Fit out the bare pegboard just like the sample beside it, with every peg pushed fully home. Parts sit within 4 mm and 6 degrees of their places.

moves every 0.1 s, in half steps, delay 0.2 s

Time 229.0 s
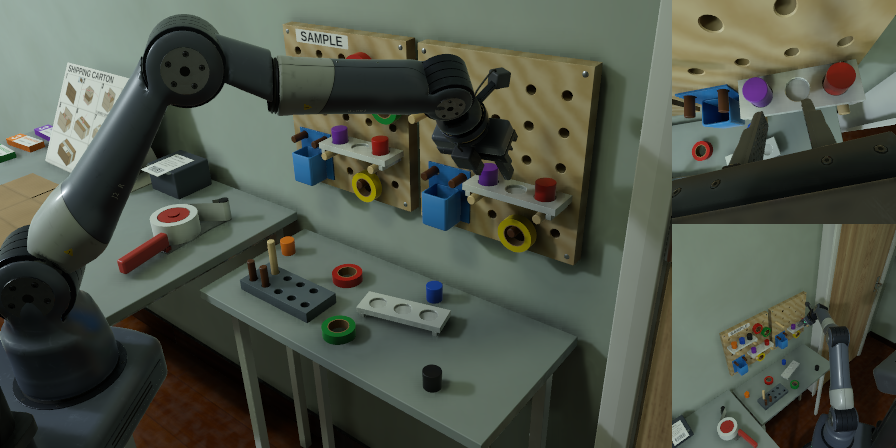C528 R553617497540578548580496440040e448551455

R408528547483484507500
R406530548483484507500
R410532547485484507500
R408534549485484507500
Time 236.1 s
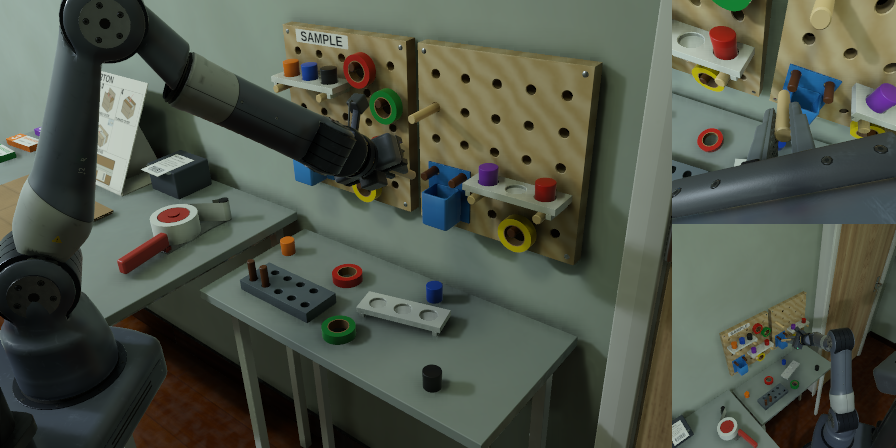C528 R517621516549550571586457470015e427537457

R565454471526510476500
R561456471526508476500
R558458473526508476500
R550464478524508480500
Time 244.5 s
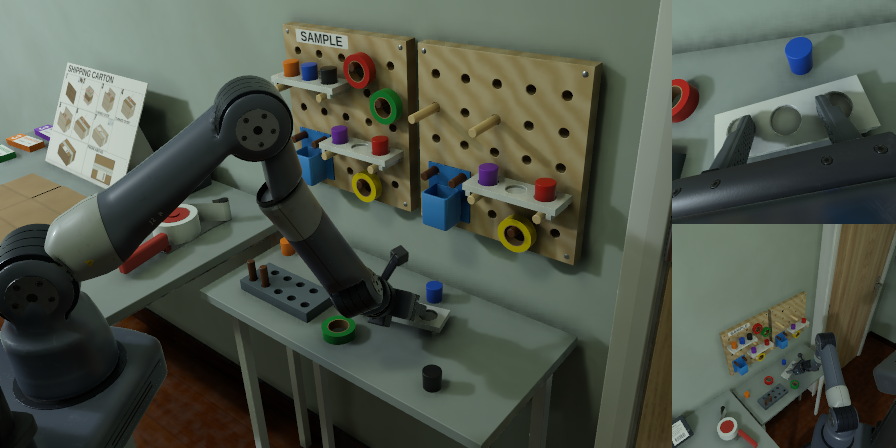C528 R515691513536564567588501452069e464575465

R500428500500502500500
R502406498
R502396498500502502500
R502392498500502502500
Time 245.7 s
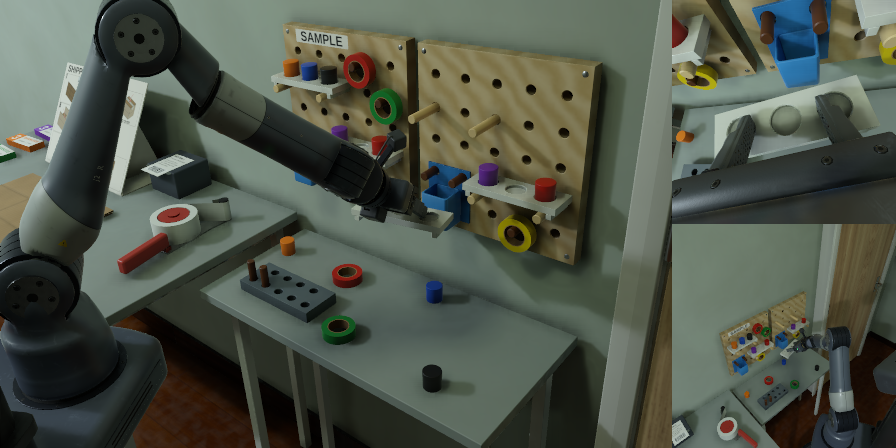C528 R516635512540564565585501447069e433540457

R498392500502506498500
R500392502500506498500
R510396505500508498500
R525404510500510498500
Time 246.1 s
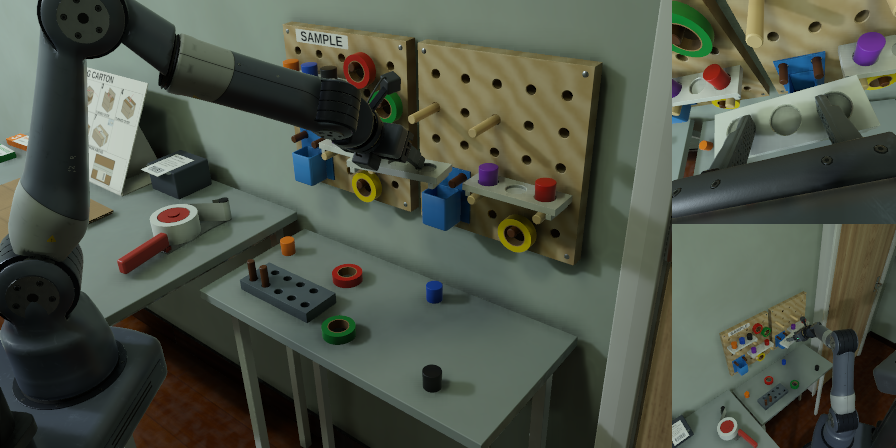C528 R516612512543564564583501444069e420533454

R545428518500510498500
R564456525500510500500
R578486530500510500500
R578508530500510500500
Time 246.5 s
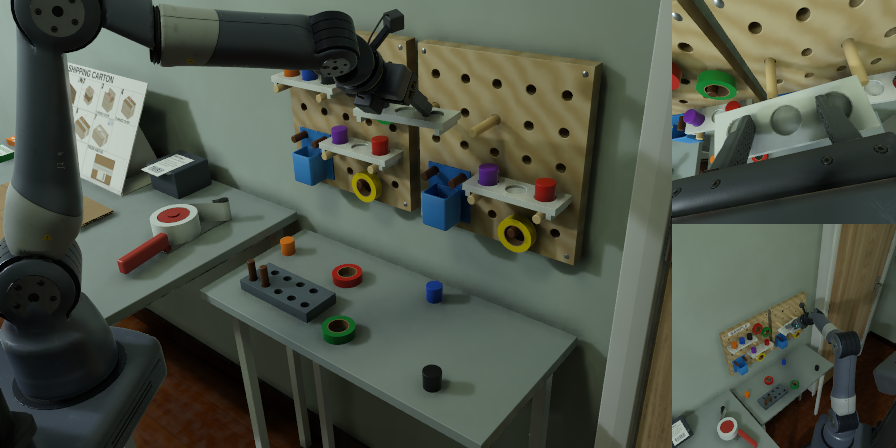C528 R520593514547563561579499439069e416532454

R564514523502508500500
R543512516502506500500
R518506505
hold
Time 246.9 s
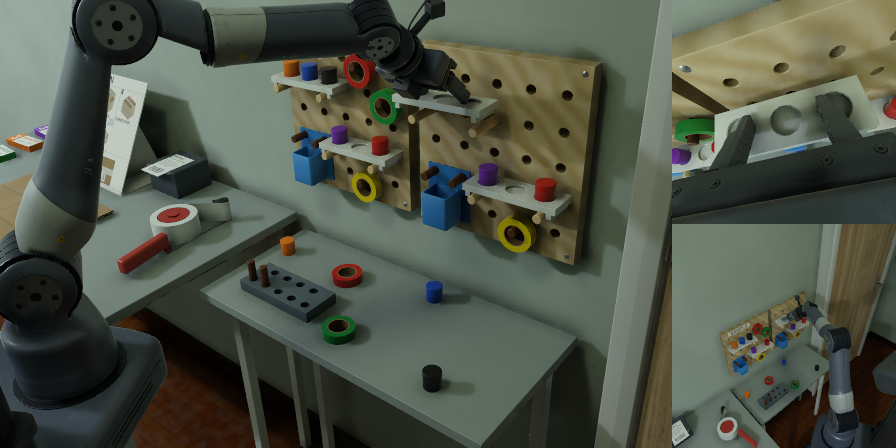C528 R538592521551564557574500433069e430539460

R498498498500500500500
hold
R500498500
R504504504
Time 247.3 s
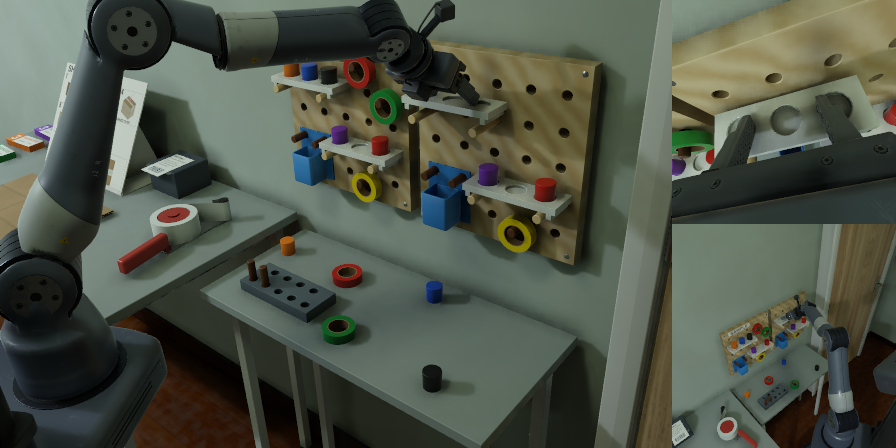C528 R540592521552564557573500432069e432540461

R505512506
R503518506
R500518502
hold
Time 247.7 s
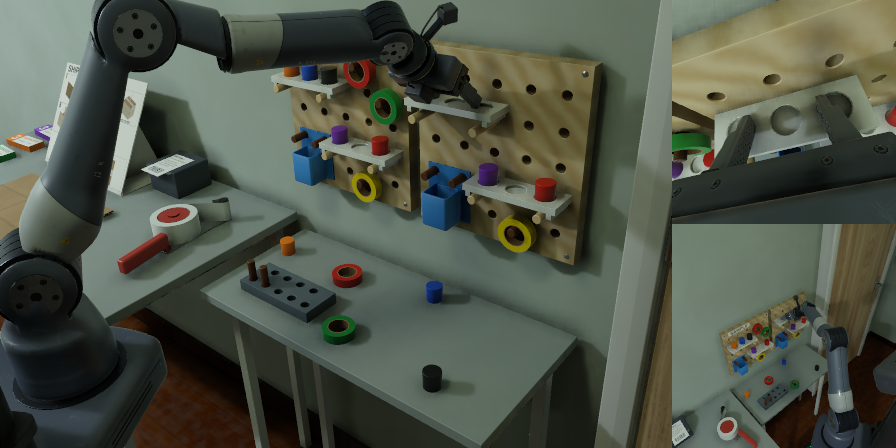C528 R541594522552564557573500432069e433541461

R498502498
hold
hold
R498498500500500500513
hold
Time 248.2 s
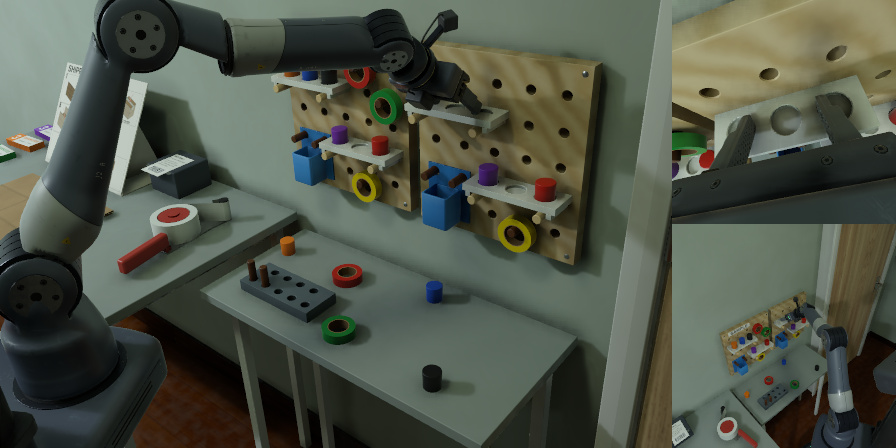C528 R542597523552564557573501432069e434541462

hold
hold
R498492498
R497478494
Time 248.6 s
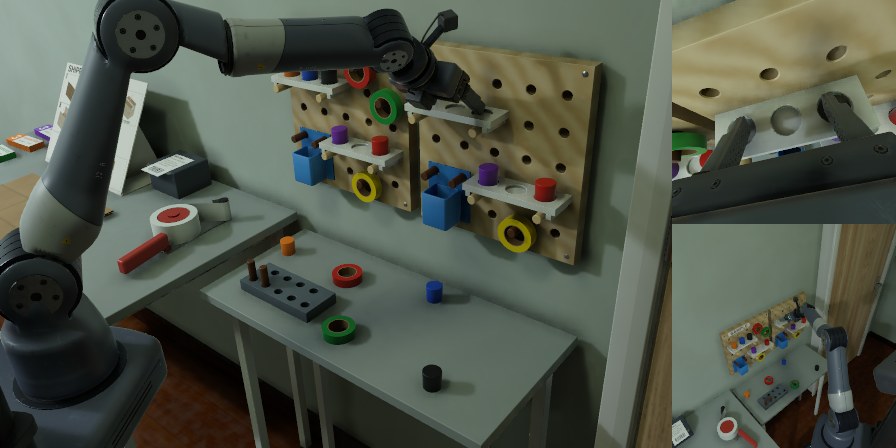C528 R542597523552564557573501432082e434541462

R490470477498498500500
R478472454498496498500
R469494435498496498500
R468522423496494500500
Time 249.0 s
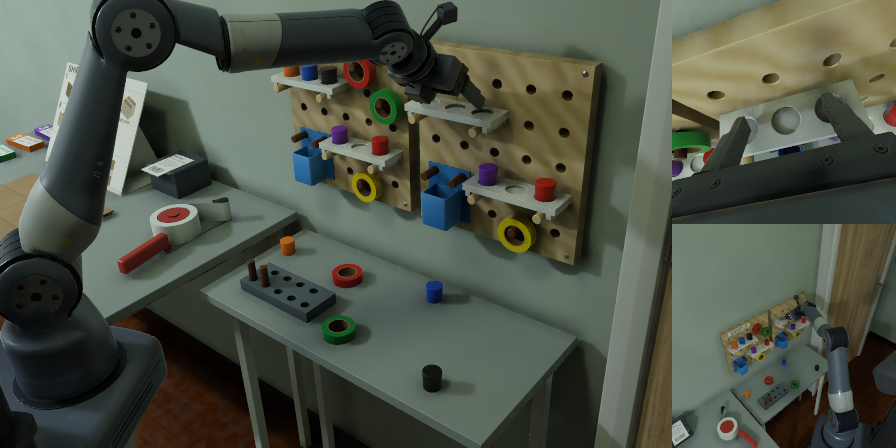C528 R541593521552564557574500433082e432540460

R474552426496492502500
R479576434498492504500
R485592445498494504467
R486598449498494504500
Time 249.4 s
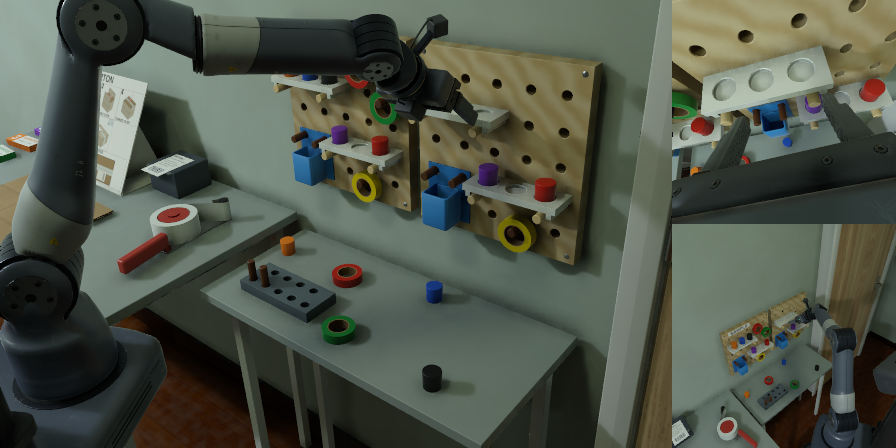C528 R535597505549565558577498436082e427536454

R488594453498492504500
R486596451498492504500
R486594453498494502500
R484596451496494502500
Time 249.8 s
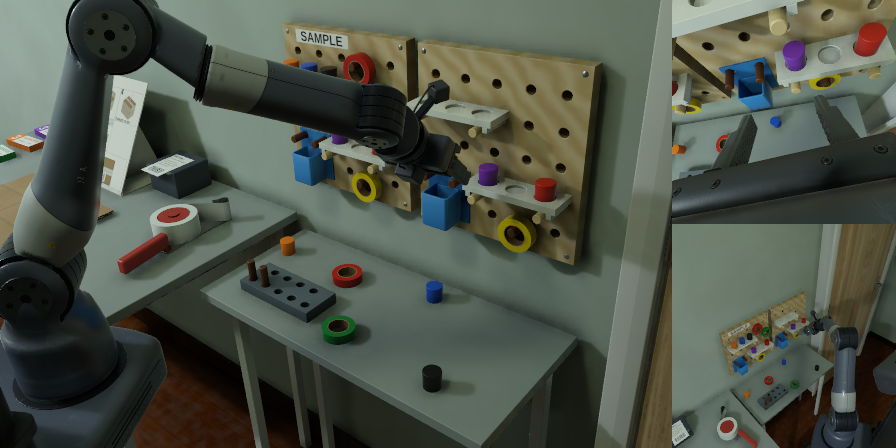C528 R532615495545567559580499440066e432539450

R484594453496492502500
R482596452498492502500
R482596452500494502500
R482596452498494502500
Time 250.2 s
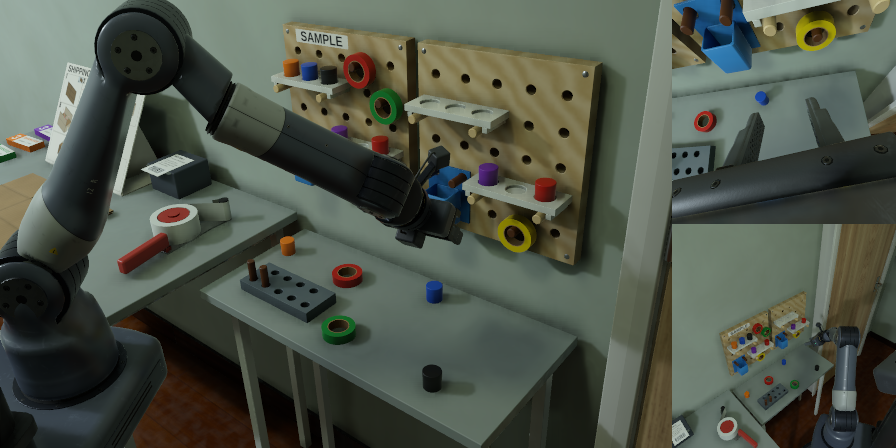C528 R529639483540569560583500445049e441544446

R482594454498494502500
R482596454498494500500
R482592454498494500500
R482586456498494500500
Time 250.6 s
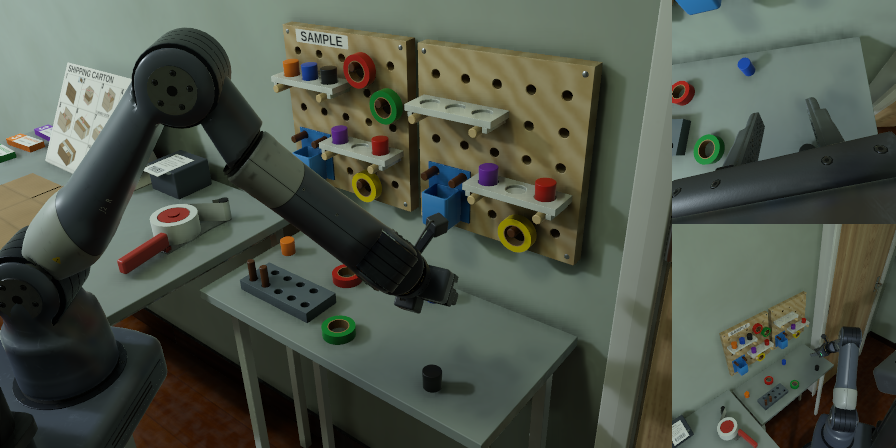C528 R526657474537570561586500448049e451554440

R485574465
R488552475500498500500
R491530485500498500500
R497512494
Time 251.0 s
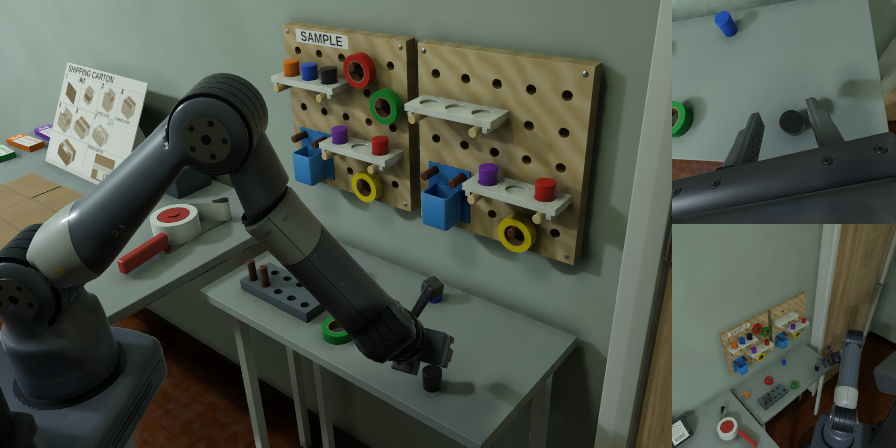C528 R522678464534570562588500452049e460565433

hold
hold
R498498502
R500502506
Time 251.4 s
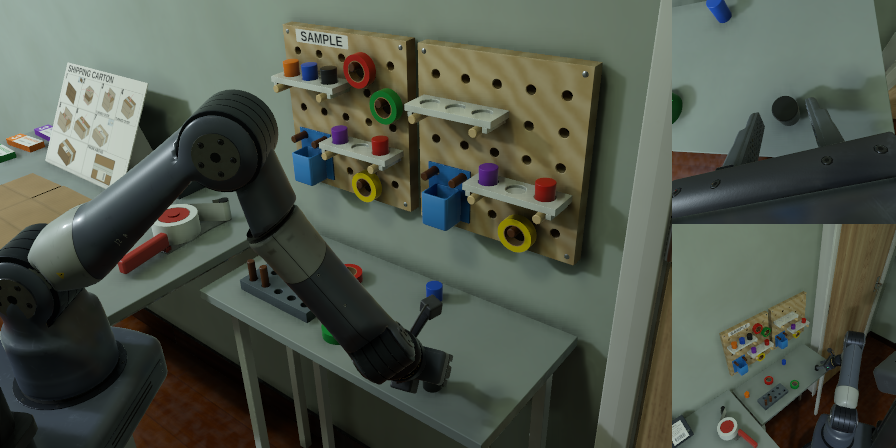C528 R521684461533570563588500453049e462569431

R501506510498500500500
R503516514
R505526516
R507532515
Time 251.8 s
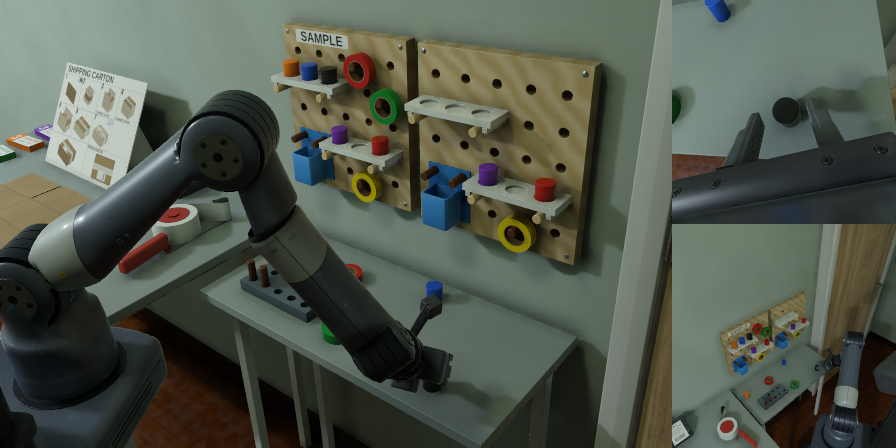C528 R522685462533571562588500453049e463569432

R505532512
R503522508500500500500
hold
hold
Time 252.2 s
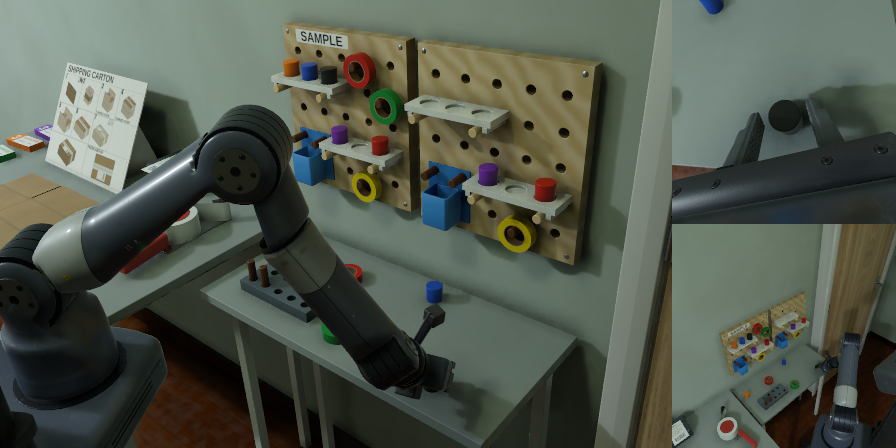C528 R523692465533571562588500453049e466574434

hold
R498500500500500500460
R498500500500500500460
R498498502500500500460
R498498502500500500464
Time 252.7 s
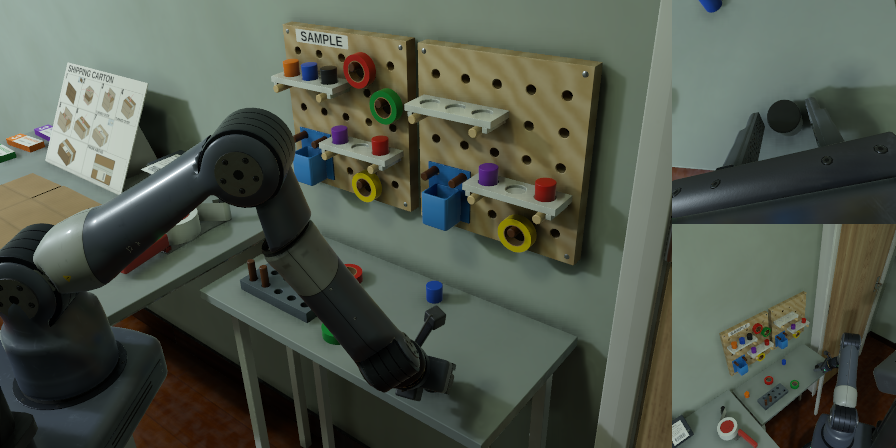C528 R523692465533571562588500453049e467576434

hold
hold
R500486502
R502466504
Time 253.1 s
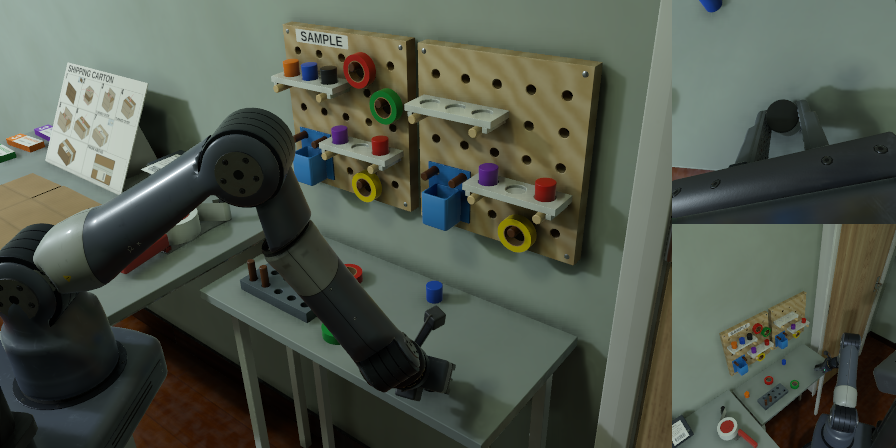C528 R523692465533571562588500453031e467575434

R507440511500502500500
R514418519500504502500
R520402528500504502500
R521396532500504500500
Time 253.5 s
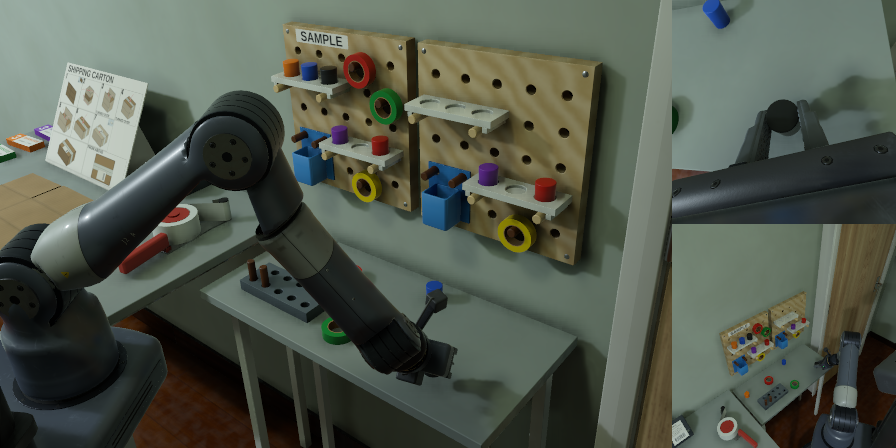C528 R524683467534571562588500452031e464570435

R519396534500504500500
R519396532502506500500
R521394534502506500500
R519396532500504500500
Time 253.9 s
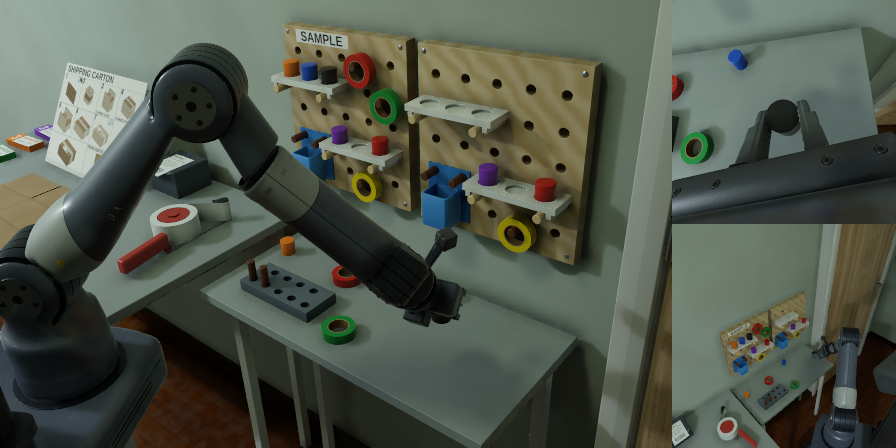C528 R528664473535571561586501450031e455557441

R519394534500504500500
R517396534500506500500
R517394534500508500500
R517394534502506498500
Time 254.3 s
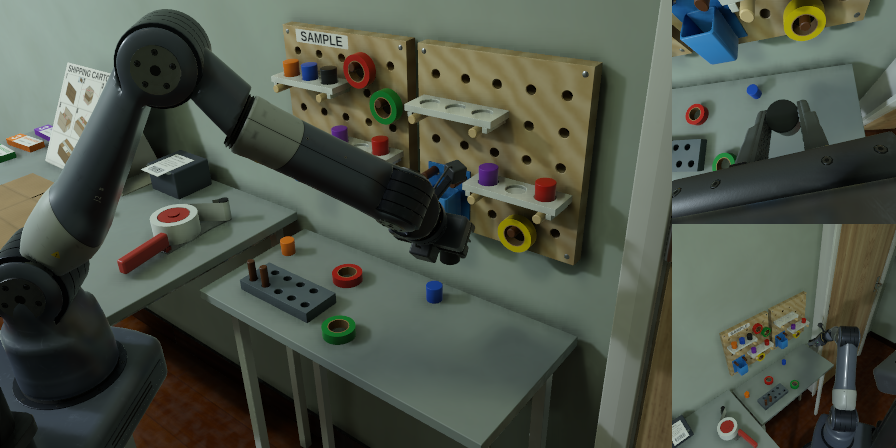C528 R533638481537571560584501446031e445547445

R515398531502506498500
R515396533500506500500
R515396535500506498500
R517398536500508498500
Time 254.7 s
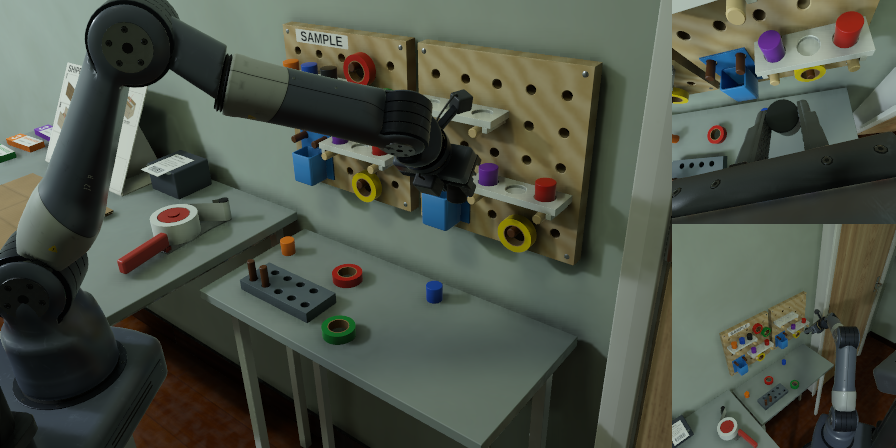C528 R537615489541571558581501442031e437542448

R521402542502508498500
R524414550502508498500
R531442559500508498500
R538476569498508498500
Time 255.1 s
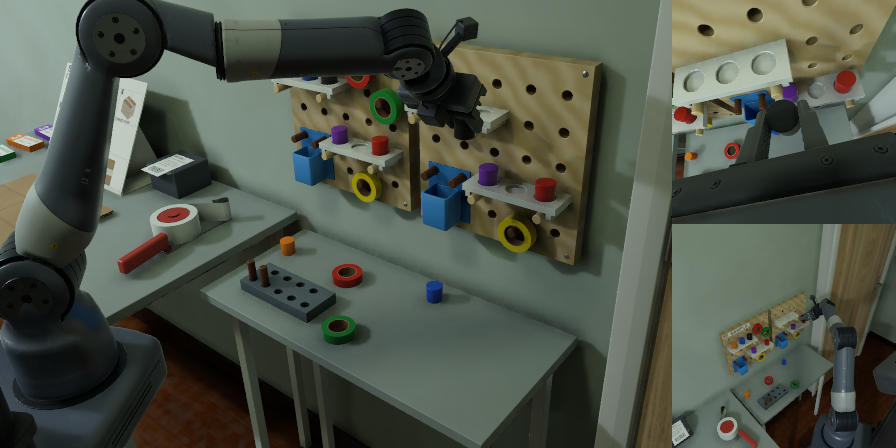C528 R542593497544570556578501437031e433540451

R537502565500508500500
R528512550500506500500
R516510527
R505506510
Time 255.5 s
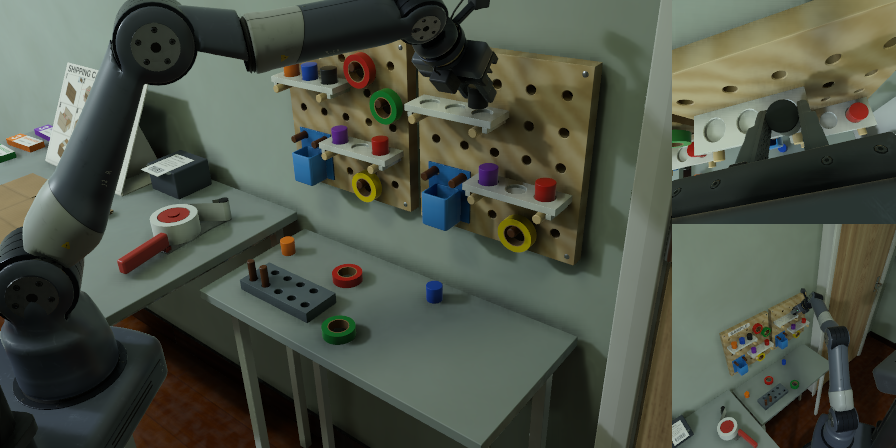C528 R549589511547571552574500433031e439544458

hold
hold
hold
hold
R500506500
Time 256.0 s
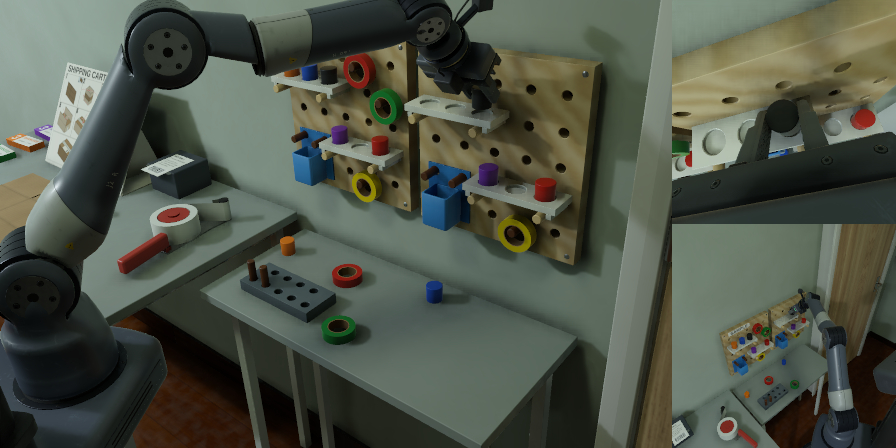C528 R551590514548571552574500432031e442547460

R500514502500502502500
R500518502
R498516500
R498510500
hold
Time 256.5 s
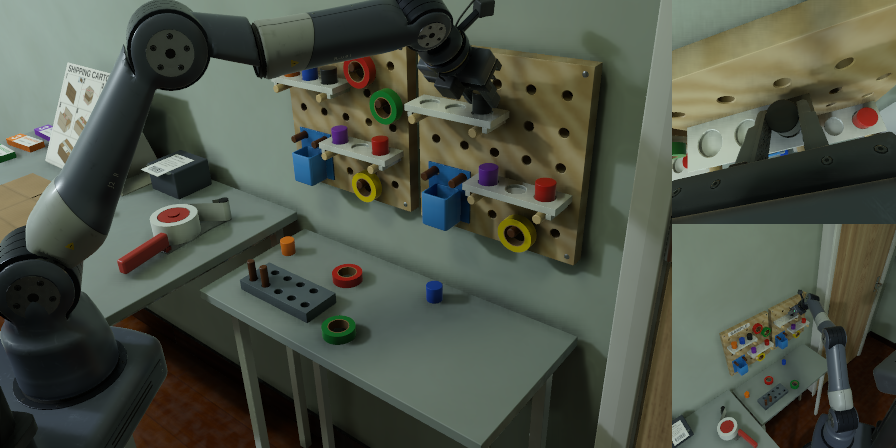C528 R551593514548571552573500432031e442547461

R498498500
hold
R498498500500500500510
R498498500500500500509
hold
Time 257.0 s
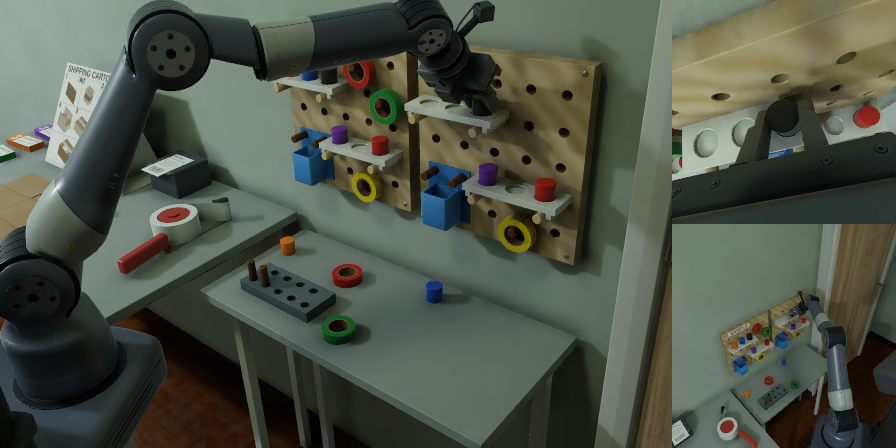C528 R551594514548571552573500432031e442547461

hold
R498496498
R493480491
R483462485
R471460484498496500500
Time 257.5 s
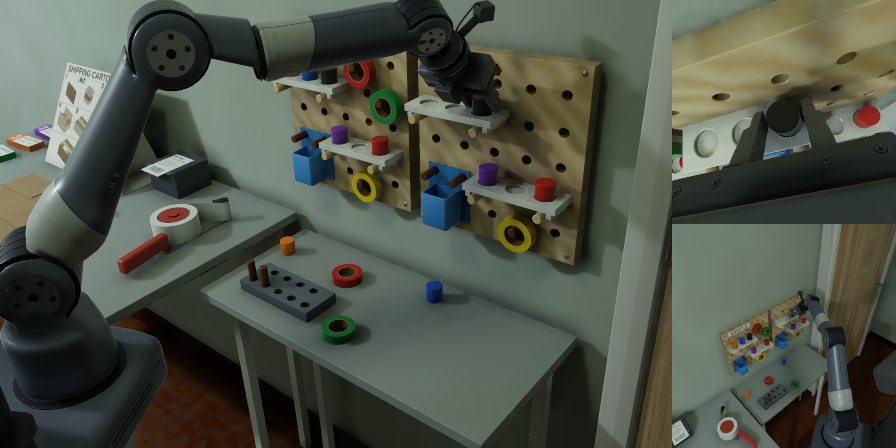C528 R551594514548571552573500432040e443547461

R459470487496492500500
R438492493490488501500
R418514501484482501500
R409540513480476500500
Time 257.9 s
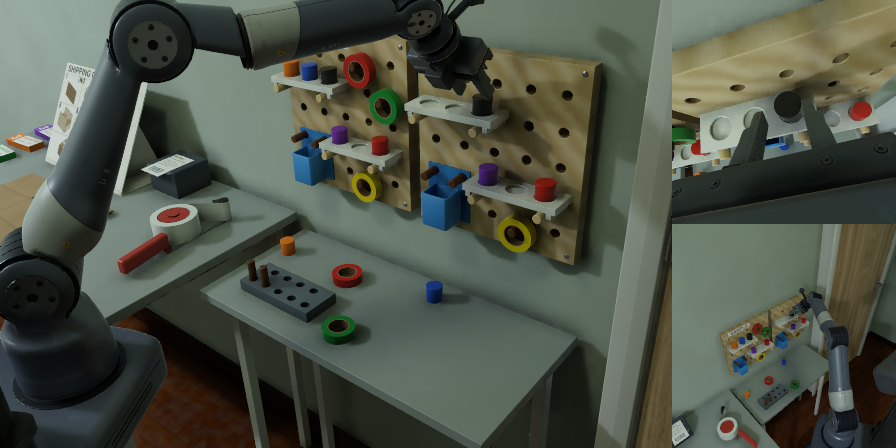C528 R546587511546572552575499434040e437543459

R408560521478472502500
R413572527480472504500
R419576529480472504488
R423578530480472502500
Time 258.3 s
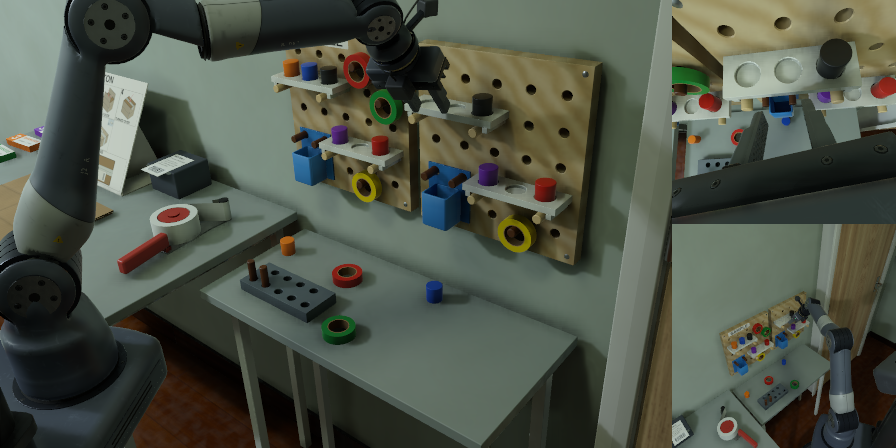C528 R529593512539578549584492446040e426537458

R425578530480472502500
R423578530480474502500
R423578528482474503500
R422576526482472505500
